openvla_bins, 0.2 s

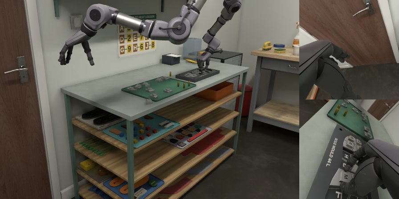R 394 -213 2011, -5 95 31, -83 14 -55, 14, tips 15 26 124, 22 65 125, 5 45 63, -12 43 56, -28 40 51. L -298 -158 1145, -1 94 35, 98 8 -19, 96, tips 15 12 123, 26 -105 124, 5 -106 125, -16 -106 122, -40 -102 103. Base. Camera 1389, 1 -94 -35

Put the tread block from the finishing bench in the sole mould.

128 127 128 128 128 128 40 128 128 128 128 128 128 128 128 128 128 128 128 128 128 128 128 128 128 128 128 128 255 128 128 128 128 128 128 128 128 128 128 128 128 128 128 128 128 128 128
